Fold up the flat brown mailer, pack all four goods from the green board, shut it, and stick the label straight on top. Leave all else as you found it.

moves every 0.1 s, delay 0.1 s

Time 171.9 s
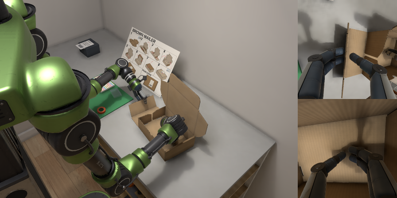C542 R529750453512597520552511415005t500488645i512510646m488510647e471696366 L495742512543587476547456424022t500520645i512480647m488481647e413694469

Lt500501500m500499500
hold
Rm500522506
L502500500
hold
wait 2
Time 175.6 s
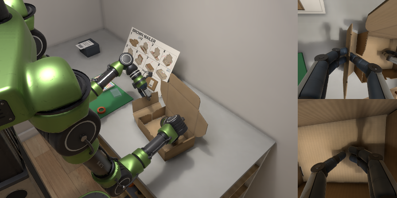C542 R529750454512597520552511415005t500488645i512511646m488511646e471696366 L501727503534594500551481416000t500507644i512493646m488493646e413696460

L509490484512500506500
L509491484512500506500
L509492483512500505500
L510493483513500506500
L512494479515500508500
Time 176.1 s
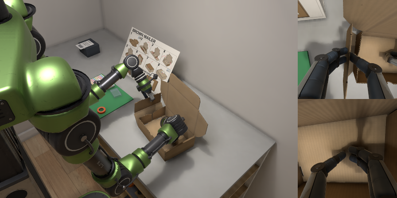C542 R529750454512597519552511415005t500488645i512511646m488511646e471696366 L505724497526595516552501415000t500507644i512493646m488493646e414696456

L515494475518500510500
L516496473519500511500
L516497473519500511500
L514499477516500510500
L511500481513500508500
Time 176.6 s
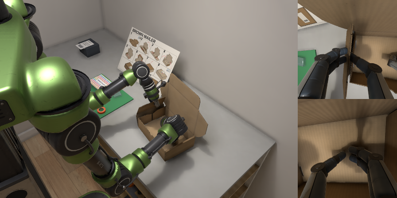C542 R529750453512597520552511415005t500488645i512511646m488511646e471696366 L510722488512591540550529418000t500507644i512494646m488493646e419696452

L507500488
hold
L501499497
Rm500523507
hold
L500499499
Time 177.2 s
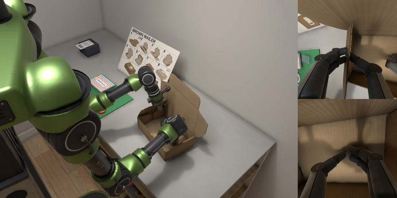C542 R529750453512597520552511415005t500488645i512511646m488511646e471696366 L512723485508588546549537421000t500507644i512494646m488493646e421695450

L497498504496500497500
L494498509492500495500
L490498514489500493500
L489498517487500492500
L488500518486500491500
L488501519484500491500
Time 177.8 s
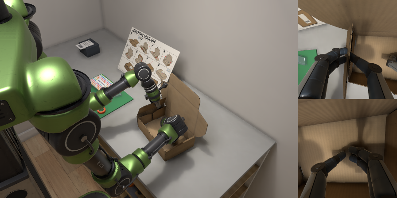C542 R529750453512597520552511415005t500488645i512511646m488510646e471696366 L509722490514593535551523417000t500507644i512494646m488493646e418696453

L488502519484500491500
L488503519484500491500
Rm500524507 L488504519485500492500
L489506518486500493500
L489506517487500494500
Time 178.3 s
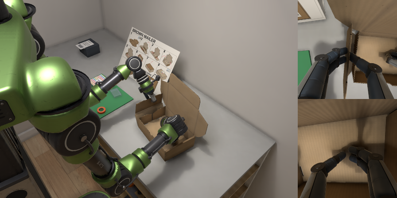C542 R529750453512597520552511415005t500488645i512511646m488511647e471696366 L505724497526596514552499415000t500507644i512494646m488493646e414696457

L489507517487500494500
L489509518487501494500
L489511518487500495500t500483490i500516492m500514493
L491509514490500496500t500494497i500506498m500505498
Lt500501500i500499500m500499500
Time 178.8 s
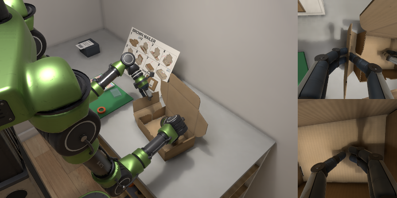C542 R529750454512597520552511415005t500488645i512511646m488511647e471696366 L501727504533594496551479417000t500508644i512494646m488493646e413695461

Lt500502500i500498500m500498500
Lt500502500i500496500m500496500
Lt500503500i500496500m500496500
Lt500508500i500491500m500492500
Rm500524506 Lt500507500i500493500
